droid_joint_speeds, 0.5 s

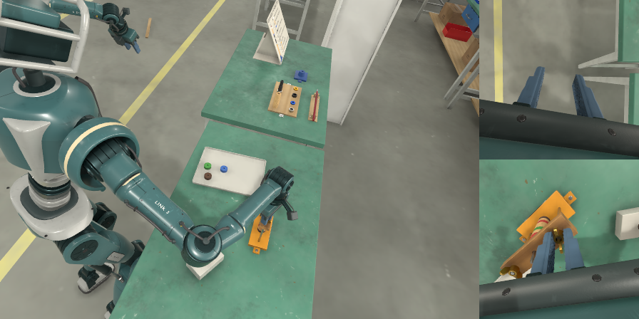R joints 13 72 -9 89 -108 93 93, 393 -534 163, 1 0 -100, -100 2 -1, 14. L joints -50 121 43 97 -95 58 54, 558 397 307, 47 14 -87, 29 -96 0, 41. Torso joints 435. Base. Camera -184 -763 1045, 58 38 -72, 66 -74 14

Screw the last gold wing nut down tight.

[0.00, -0.02, 0.02, 0.00, -0.02, 0.02, 0.42, 0.67, 0.00, 0.00, 0.00, 0.00, 0.00, 0.00, 0.00, 0.63, 0.000, 0.000, 0.000, 0.000]
